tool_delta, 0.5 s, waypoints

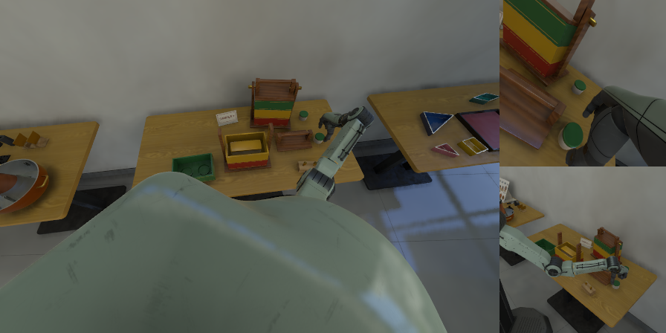R 400 720 584, -1 100 -1, -9 1 100, 49, tips 20 9 149, 20 103 150, 8 53 90, -14 48 80. Head 43 63. Camera 1550, 0 89 46, 100 0 0

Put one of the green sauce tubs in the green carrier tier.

R501503507499499501496t500504500i500496500m500500500r500500500
